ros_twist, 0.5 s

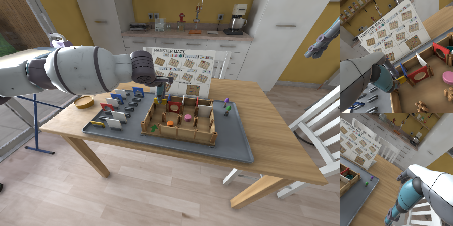R 693 -350 367, 0 0 -100, 100 0 0, 119, tips 21 -14 152, 30 130 154, 6 130 155. L 763 175 104, 5 0 -100, -100 -3 -5, 0, tips 21 -47 153, 30 -66 155, 6 -68 154. Base. Head 12 42. Camera 262 17 476, 73 15 -67, 21 -98 0

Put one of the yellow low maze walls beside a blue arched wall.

right_twist: {linear: {x: 0.000, y: 0.000, z: 0.000}, angular: {x: 0.00, y: 0.00, z: 0.00}}
right_gripper: {position: 0.119}
right_thumb: {thumb_x: 0.000, thumb_y: 0.000, thumb_z: 0.000}
right_index: {index_x: 0.000, index_y: 0.000, index_z: 0.000}
right_middle: {middle_x: 0.000, middle_y: 0.000, middle_z: 0.000}
left_twist: {linear: {x: 0.000, y: 0.000, z: -0.028}, angular: {x: 0.00, y: 0.00, z: 0.00}}
left_gripper: {position: 0.000}
left_thumb: {thumb_x: 0.000, thumb_y: 0.000, thumb_z: 0.000}
left_index: {index_x: 0.000, index_y: 0.000, index_z: 0.000}
left_middle: {middle_x: 0.000, middle_y: 0.000, middle_z: 0.000}
cmd_vel: {linear: {x: 0.000, y: 0.000}, angular: {z: 0.000}}
head: {pan: 0.00, tilt: 0.00}
